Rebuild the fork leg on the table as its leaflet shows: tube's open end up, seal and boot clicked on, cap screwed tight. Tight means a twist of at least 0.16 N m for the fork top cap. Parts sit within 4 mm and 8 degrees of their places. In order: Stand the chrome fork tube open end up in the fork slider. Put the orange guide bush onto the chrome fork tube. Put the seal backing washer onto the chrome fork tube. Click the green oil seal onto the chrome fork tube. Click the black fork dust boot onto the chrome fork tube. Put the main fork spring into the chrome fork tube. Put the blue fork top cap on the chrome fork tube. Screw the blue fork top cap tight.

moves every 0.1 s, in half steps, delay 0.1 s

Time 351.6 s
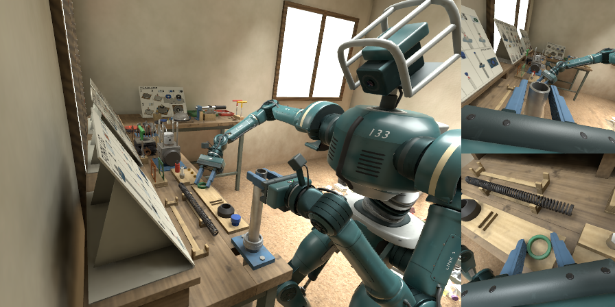C519 R477618476470564430408500540043e553548547 L521566395446504584584500554038e604616346

R500500500500500500497
hold
R500500500500500500497
hold
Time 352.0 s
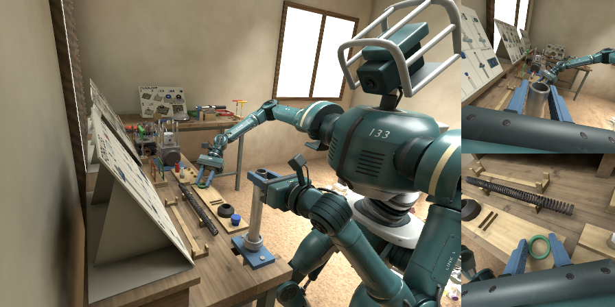C519 R477618476470564430408500540037e553548547 L521566395446504584584500554035e604616346

R500500500500500500497
hold
R500502500500500500497
hold
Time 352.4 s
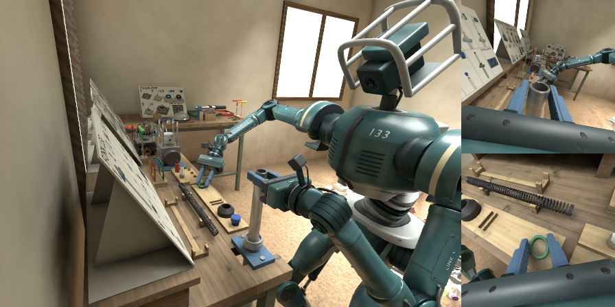C519 R477618476469564430408500540032e553548547 L521566395446504584584500554035e604616346

R500502500500500500497
hold
R500500500500500500497
hold
R500500500500500500497
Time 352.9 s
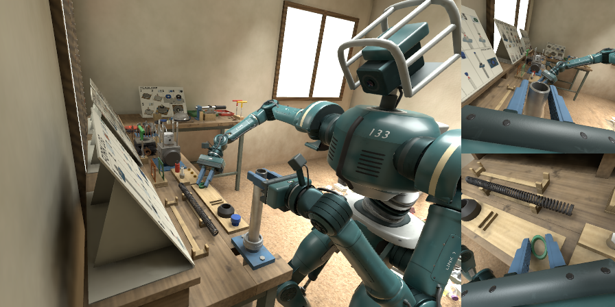C519 R477618476470564430408500539026e553548547 L521566395446504584584500554035e604616346

hold
R500498500
R500484500
R499464498
R505440488
R513424473500496500500
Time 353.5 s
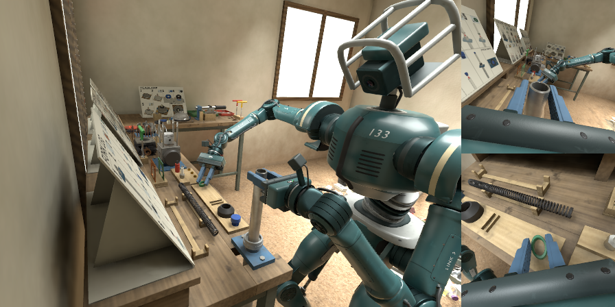C519 R477615476470564430408500540025e554547547 L521566395446504584584500554035e604616346

R526424448500492500500
R538432426500488500500
R543436416500488500500
R545436413500486500500
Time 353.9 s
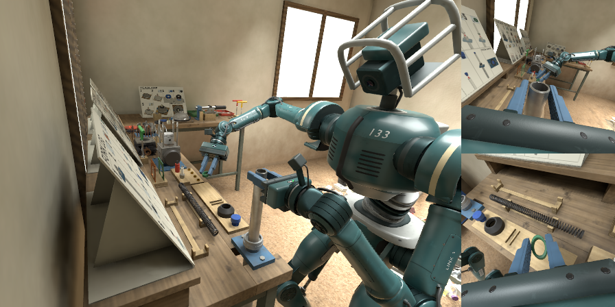C519 R482600466473564428406500535025e556545548 L521566395446504584584500554035e604616346

R545436413498486501500
R547438413498486499500
R547438415499488498500
R545438415500488500500
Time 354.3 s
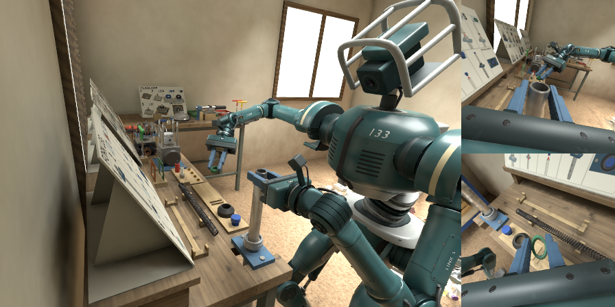C519 R492586448480564426403500526025e552547546 L521566395446504584584500554035e604616346

R545436413500486500500
R545436413500486500500
R543438416498486501500e431512446
R545438415498486501500
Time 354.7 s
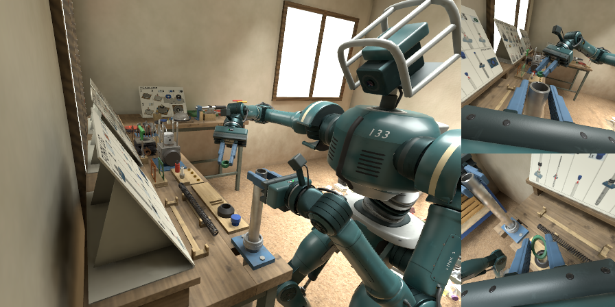C519 R500575432486565425402500518025e539553538 L521566395446504584584500554035e604616346

R545438415500486500500
R545440413500488500500
R546446411498488501500
R550460410498486501500
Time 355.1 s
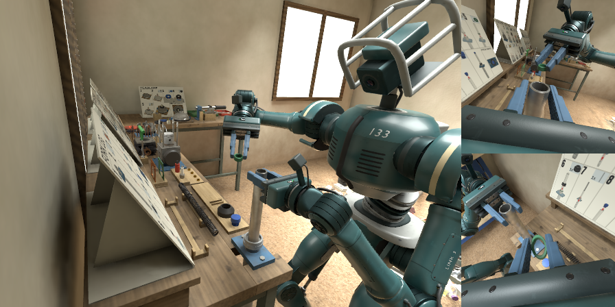C519 R511560412494564424400500507025e524553523 L521566395446504584584500554035e604616346

R547478413500486500500
R543492420500488500500e464486415
R532502440500490500500
R522506462498494501500
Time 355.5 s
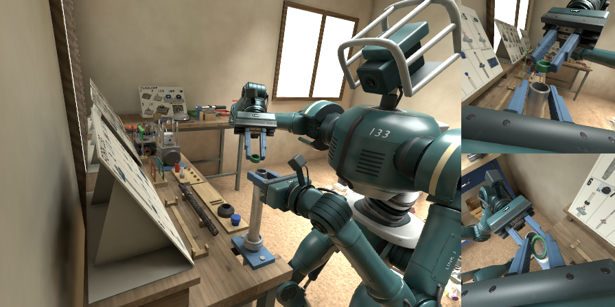C519 R520555393502564424400500497025e513551503 L521566395446504584584500554035e604616346

R511504482
hold
R500500500
hold
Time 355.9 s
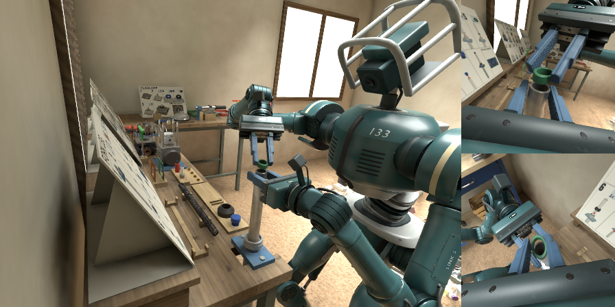C519 R523555388504564423400499495025e511551498 L521566395446504584584500554035e605616346

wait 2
R500506500
R499512498
R499514498
R500512500
